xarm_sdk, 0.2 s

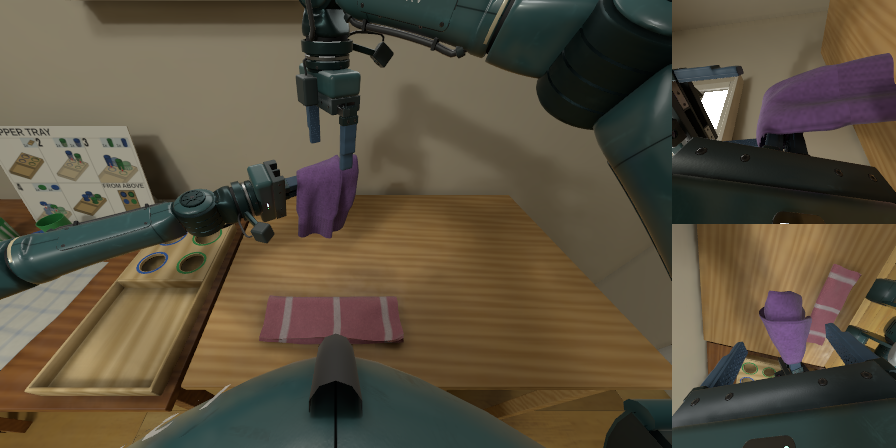R 502 12 421, 0 0 -100, -88 -48 0, 110. L 489 35 361, 48 -88 0, 29 16 -94, 4. Base. Head 0 43. Camera 112 0 596, 73 0 -68, 0 -100 0
right.set_servo_cartesian([501.5, 12.2, 420.8, -179.8, 0.1, -61.2])
right.set_gripper_position(850)
left.set_servo_cartesian([489.4, 35.4, 361.1, -90.2, 19.3, -151.4])
left.set_gripper_position(33)
base.move(0.0, 0.0, 0.0)
head.move(-0.1, 43.0)

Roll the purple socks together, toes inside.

right.set_servo_cartesian([500.6, 13.6, 388.6, -179.9, 0.1, -61.2])
left.set_servo_cartesian([489.6, 35.5, 361.3, -90.2, 19.2, -151.4])
left.set_gripper_position(2)
base.move(0.1, 0.0, 0.0)
head.move(0.0, 43.0)
